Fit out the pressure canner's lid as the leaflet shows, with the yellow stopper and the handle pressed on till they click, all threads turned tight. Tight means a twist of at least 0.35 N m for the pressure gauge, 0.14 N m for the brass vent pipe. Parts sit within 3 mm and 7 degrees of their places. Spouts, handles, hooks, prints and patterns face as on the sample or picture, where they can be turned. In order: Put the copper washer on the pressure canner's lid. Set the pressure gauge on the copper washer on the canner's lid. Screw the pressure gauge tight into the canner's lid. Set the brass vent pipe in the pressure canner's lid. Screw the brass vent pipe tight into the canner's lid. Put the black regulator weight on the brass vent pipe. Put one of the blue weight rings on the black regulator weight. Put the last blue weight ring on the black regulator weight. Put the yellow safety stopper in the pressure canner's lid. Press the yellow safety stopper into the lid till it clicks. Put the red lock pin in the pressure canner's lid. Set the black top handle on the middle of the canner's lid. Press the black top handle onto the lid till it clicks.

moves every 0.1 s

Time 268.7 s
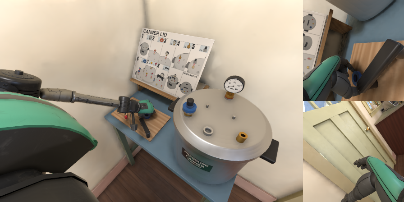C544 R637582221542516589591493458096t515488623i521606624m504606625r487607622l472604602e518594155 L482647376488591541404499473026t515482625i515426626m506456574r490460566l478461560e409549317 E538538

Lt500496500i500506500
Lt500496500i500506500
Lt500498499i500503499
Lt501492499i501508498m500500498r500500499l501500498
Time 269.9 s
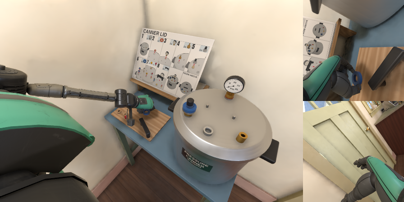C544 R637582221542516589591493458096t515488623i521606624m504606625r487607622l472604602e518594154 L483635374490590542402500478022t516480624i515429625m507456567r490460559l479460554e405544315 E538538

L502450486500512501500t500486497m500500497r500499497l500499498
L504447484499514500500
L506448482499516500500
L509449480499516500500m500499498r499499499l500499499
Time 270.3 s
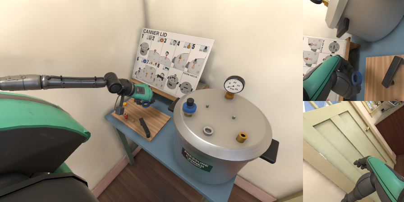C544 R637582221542516589591493458096t515488623i521606624m504606625r487607622l472604602e518594155 L485613367499590543400499498022t515480624i515429625m507456564r490459557l479459552e397536307 E538538

L511450478500516500500
L513452476500517500500
L516453475499517500500r500498499l500499499
L519455473499517500500
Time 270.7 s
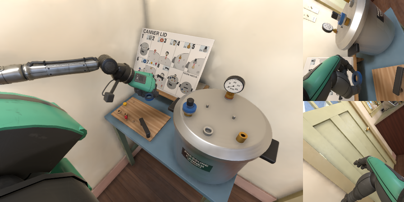C544 R637582221542516589591493458096t515488623i521606624m504606625r487607622l472604602e518594155 L491593357509590542402500521022t515480624i515429625m507455563r490458556l478458551e394533303 E538538

L520457473500517500500
L522460472500517500500
L525462471499517500500
L527464469499516500500
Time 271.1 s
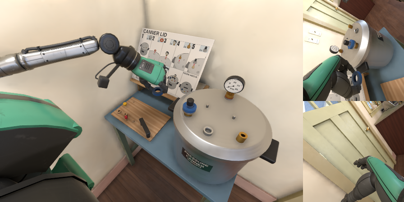C544 R637582221542516589591493458096t515488623i521606624m504606625r487607622l472604602e518594155 L501577345519590538410500544022t515480624i515429625m507455563r490457556l478458551e395533305 E538538

L529466469500515500500
L530470470500514500500
L530474471499513500500
L528479473499512500500
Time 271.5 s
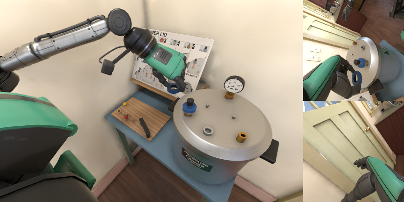C544 R637582221542516589591493458096t515488623i521606624m504606625r487607622l472604602e518594155 L514565332526591534421500561022t515480624i515429625m507455563r490457556l478458551e403535314 E538538

L526484475500510500500e525500522
L524492479500507500500e520499517
L520499482500505500500
L512507489
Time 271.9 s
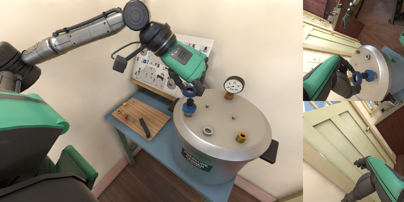C544 R637582221542516589591493458096t515488623i521606624m504606625r487607622l472604602e518594155 L523563324529591531428499569022t515480624i515429625m507455563r490457556l478458551e412535321 E538538

L505512496
L501509499
hold
L500500500t499486497i503515496
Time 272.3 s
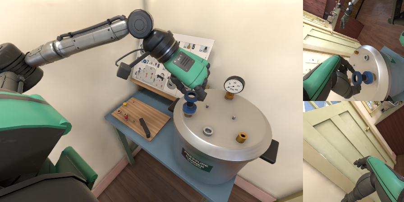C544 R637582221542516589591493458096t515488623i521606624m504606625r487607622l472604602e518594155 L524566323529591531427500569022t515480624i515429625m507455563r490457556l478458551e413536322 E538538

hold
L500500500
L499502499
L499504499
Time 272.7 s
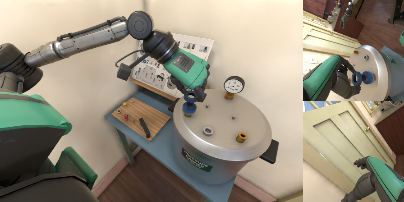C544 R637582221542516589591493458096t515488623i521606624m504606625r487607622l472604602e518594155 L524567323529591531427500569022t513480624i516430625m507455563r490457556l478458551e413536322 E538538

L499507499
L500508500499500500500t502486498i501514497
L500509500
L500509500
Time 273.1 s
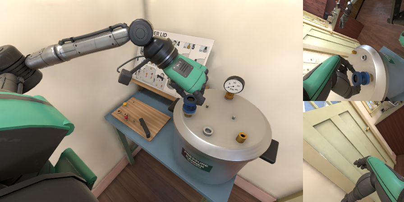C544 R637582221542516589591493458096t515488623i521606624m504606625r487607622l472604602e518594155 L524570323529591530428500569022t514480624i516430625m507455563r490457556l478458551e412537321 E538538

L500510500
L500510500
L500509500t502485497
L500507500
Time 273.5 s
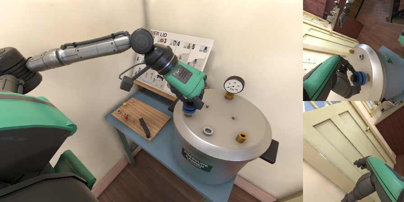C544 R637582221542516589591493458096t515488623i521606624m504606625r487607622l472604602e518594155 L524574323529591530427500569022t514480624i515430625m507455563r490457556l478458551e412538321 E538538

hold
L500501500
hold
hold
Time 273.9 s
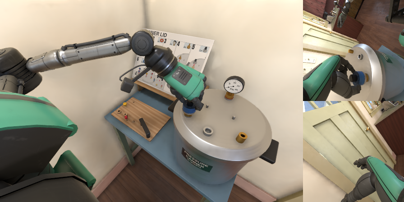C544 R637582221542516589591493458096t515488623i521606624m504606625r487607622l472604602e518594155 L524575323529591530427500569022t515480624i515430625m507455563r490457556l478458551e411538321 E538538

Lt501493499i501507499
L500500500500499500500t499500500i500501500
L500500500500498500500t500501500i500499500
Lt500502500i500499500
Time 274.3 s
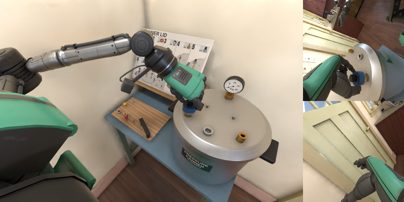C544 R637582221542516589591493458096t515488623i521606624m504606625r487607622l472604602e518594155 L524575323528591531426500568025t514481624i515428626m507455563r490457556l478458551e411538321 E538538

L500499499500499500500t500502500i500498500
L500497500500499500500t500503500i500497500
L500488500t500506500i500492500m500501504r500501504l500502503
L498478502500499500500t501505500m500501506l500501503
